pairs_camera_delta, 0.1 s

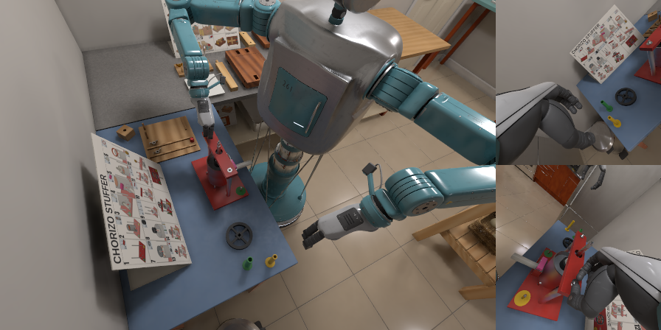R -142 -111 834, -10 55 83, 23 82 -52, 3, tips 17 33 107, 18 58 108, 6 44 65. L 174 169 559, -10 55 83, 93 -24 27, 52, tips 15 -13 124, 21 -80 125, 4 -80 125. Base. Camera 840, 10 -55 -83

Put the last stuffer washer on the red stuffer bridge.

R: position x=+0 y=+2 z=+3 grip=-3 thumb thumb_x=-1 thumb_y=+3 thumb_z=-2 index index_x=+1 index_y=-5 index_z=-2 middle middle_x=+0 middle_y=+0 middle_z=+0 | L: grip=-1 thumb thumb_x=+0 thumb_y=+0 thumb_z=+0 index index_x=+0 index_y=-1 index_z=+0 middle middle_x=+0 middle_y=-1 middle_z=+0 | base forward=+0 left=+0 turn_left=+0.0
